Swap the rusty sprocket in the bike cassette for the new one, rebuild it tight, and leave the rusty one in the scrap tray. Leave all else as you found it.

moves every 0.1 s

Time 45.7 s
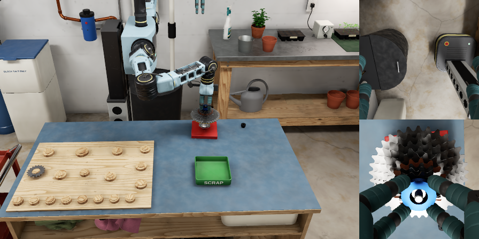C534 R529712597500600500505500600017t519483630i519517631m481516630r481483630e461665563 L532652793500600500498500400112t519566631i519434631m481434631r481566631e457613797

R499499500500427500500
R499499500500427500500
R499499500500428500500
R499499500500428500500
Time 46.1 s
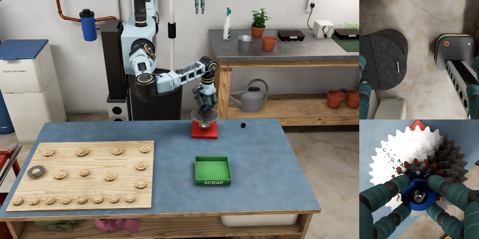C534 R529712597500600500428500569017t519483630i519517631m481516630r481483630e461666563 L532652793500600500498500400112t519566631i519434631m481434631r481566631e457613797

R499499500500427499500
R499499500500427499500
R499499500500431500500
R499499500500451500500
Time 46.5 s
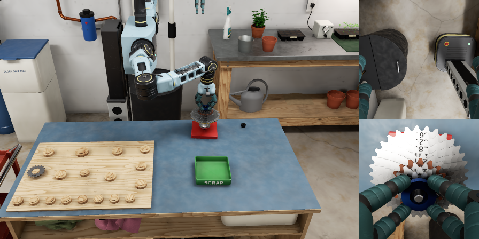C534 R529712597500600500400500492017t519483630i519517631m481516630r481483630e461666563 L532652793500600500498500400112t519566631i519434631m481434631r481566631e458613797

R499499500500474500500
hold
hold
hold
